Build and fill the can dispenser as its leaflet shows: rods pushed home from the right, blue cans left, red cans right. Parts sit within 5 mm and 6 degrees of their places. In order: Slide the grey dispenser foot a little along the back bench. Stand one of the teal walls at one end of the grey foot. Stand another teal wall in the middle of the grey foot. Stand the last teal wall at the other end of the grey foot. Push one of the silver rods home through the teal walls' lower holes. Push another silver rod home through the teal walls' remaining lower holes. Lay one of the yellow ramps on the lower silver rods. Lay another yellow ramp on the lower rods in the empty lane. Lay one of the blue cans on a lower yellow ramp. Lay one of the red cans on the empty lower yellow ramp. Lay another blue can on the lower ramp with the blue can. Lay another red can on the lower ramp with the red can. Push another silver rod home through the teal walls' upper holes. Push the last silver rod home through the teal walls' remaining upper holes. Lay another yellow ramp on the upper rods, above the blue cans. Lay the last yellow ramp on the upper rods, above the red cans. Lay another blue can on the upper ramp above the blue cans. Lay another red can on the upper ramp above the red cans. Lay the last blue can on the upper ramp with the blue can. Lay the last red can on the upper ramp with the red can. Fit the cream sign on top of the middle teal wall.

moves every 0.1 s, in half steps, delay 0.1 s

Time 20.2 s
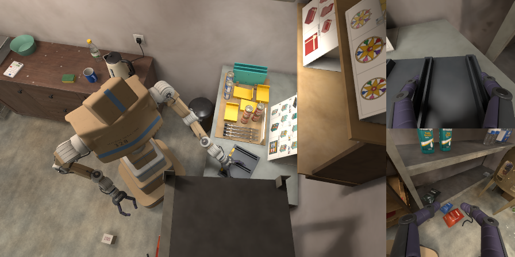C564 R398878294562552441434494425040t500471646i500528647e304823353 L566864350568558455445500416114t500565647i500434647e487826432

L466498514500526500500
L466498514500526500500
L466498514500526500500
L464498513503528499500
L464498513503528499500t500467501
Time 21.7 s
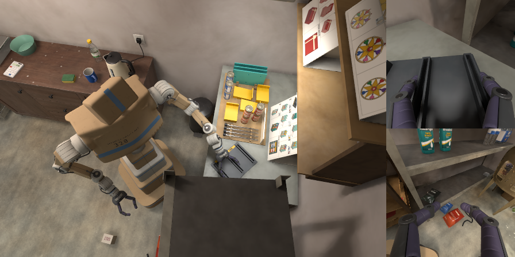C564 R398878294562552441434494425040t500471646i500528647e304823353 L553864355548558434420499441115t500563647i500432646e488825450

L479498503500520500500
L478498504501522498500
L478498504501522498500
L479498503501520498500
L481498502501518498500t500470501i500562497
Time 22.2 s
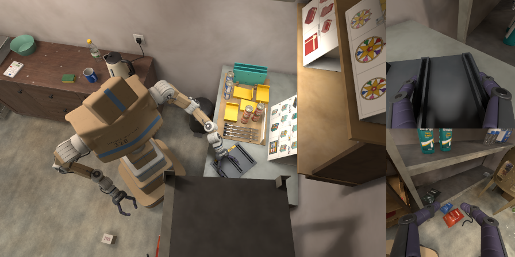C564 R398878294562552441434494425040t500471646i500528647e304823353 L551864356543558430415499447115t500562647i500430646e489823452

L484498501
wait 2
Lt500478501i500548502
Lt500493501i500516504
Lt500501500i500499500
Lt500504500i500498500
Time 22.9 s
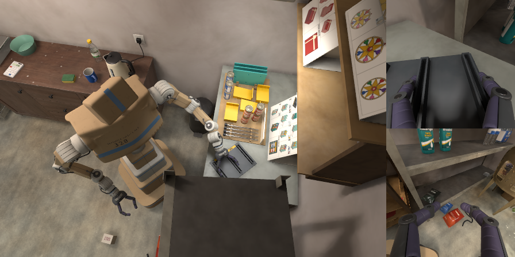C564 R398878294562552441434494425040t500471646i500528647e304823353 L550864356540558429413499450116t500561647i500429645e489823453

Lt500506500i500498501
Lt500510499i500500502
Lt500508499i500502503
Lt500506499i500505503
Li500507504
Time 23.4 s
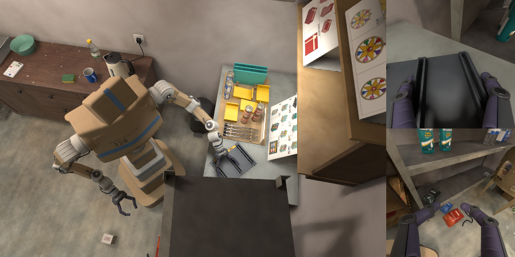C564 R398878294562552441434494425040t500471646i500528647e304823353 L549864356538558428411500454126t500572647i500421644e490822453

Li500508504
Li500508504
Li500509504
L494494499i500510503
L488478510i500510503
L482462522i500510503
L480458526i500509503
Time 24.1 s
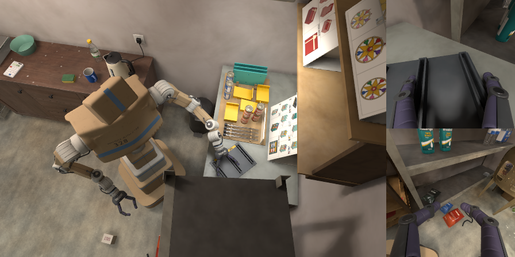C564 R398878294562552441434494425040t500471646i500528647e304823353 L549862357538558428411500454126t500575646i500424646e490822455

L485464521i500506502
L494480513i500497499
Li500494498
L499496502
hold
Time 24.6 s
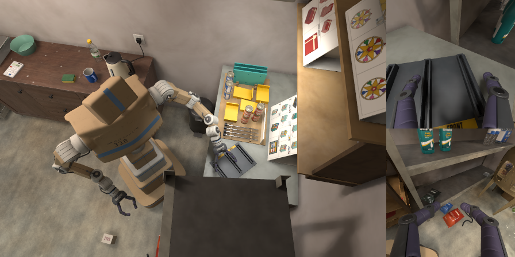C564 R398878294562552441434494425040t500471646i500528647e304823353 L546856362538558427411500454126t500574646i500429648e490820460

L496494503t500495500i500505500
L496484513503502499500t500488500i500511500
L493474528t500488500i500511500
L493464541504504497500t500490499i500510499e514470543
L496458547504506496500t500494499i500510499
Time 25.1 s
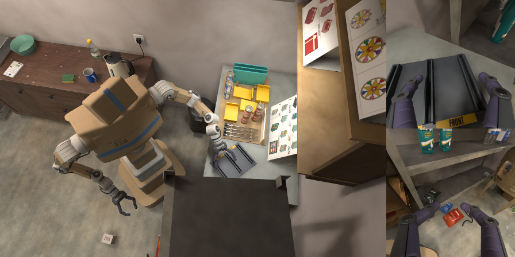C564 R398878294562552441434494425040t500471646i500528647e304823353 L546853365537558428411501455110t500563647i500437647e491819463

L504458549501504494500t500495500i500510500
L512466544496502494500t500495500i500512500
L517476529495500493500t500493500i500512500
L519486516494498495500t500492500i500511500
L512494508t500492500i500512500
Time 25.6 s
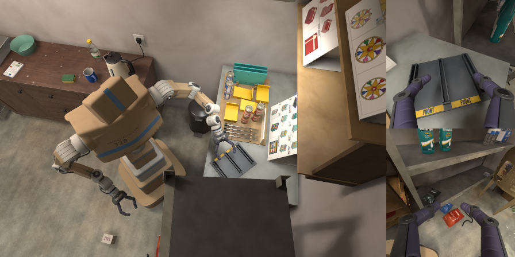C564 R398878294562552441434494425040t500471646i500528647e304823353 L548845375538556427410505457083t500553646i500454647e492812474

Lt500492500i500512500
Lt500492500i500512500
Lt500492500i500512500
Lt500489500i500512500
Lt500488500i500513500
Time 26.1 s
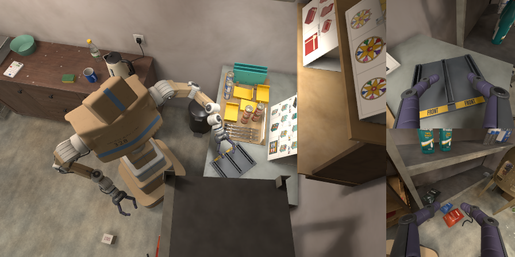C564 R398878294562552441434494425040t500471646i500528647e304823353 L549844376539554426410505456053t500540646i500471647e491812474

Lt500488500i500507500
Lt500488500i500506500
Lt500488500i500504500
Lt500498499i500506498
Lt500489496i500520492
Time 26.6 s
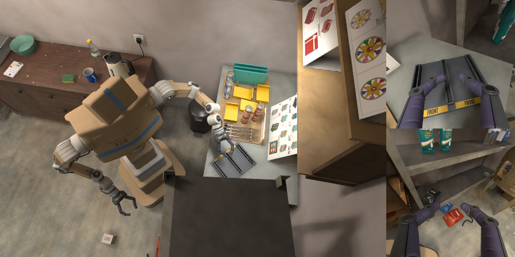C564 R398878294562552441434494425040t500471646i500528647e304823353 L549844376540554426410505456021t500521646i500483647e491812474

Lt500496499i500505498
Lt500489497i500512495 B500500502
Lt500501502i500490504 B500500510
Li500490504 B500500520
L497496501 B500500531
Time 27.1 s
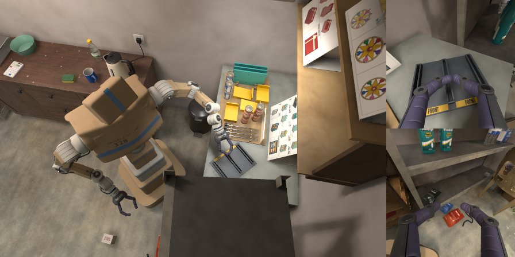C564 R399878294562552442434494425040t500471646i500528647e305823352 L550844378540554426411505455000t500512644i500496643e490812475

B500500542
B500500551
B500500560
B500500567
B500500572
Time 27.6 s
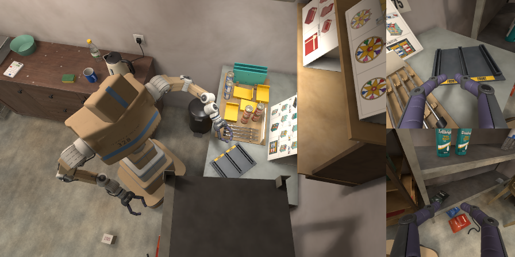C564 R416878296571552453448494415040t500471646i500528647e314823338 L551844403552554434419505441013t500515646i500486647e477812490

B500500577
B500500580
B500500581
B500500582
B500500581
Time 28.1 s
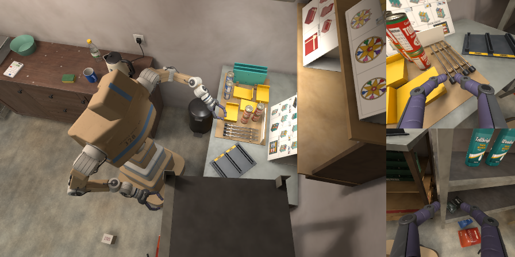C564 R444878306581552474473494404040t500471646i500528647e334823318 L543844447568554451439505421013t500515646i500485647e448812509

B500500577
B500500571
B500500566
B500500558
B500500549
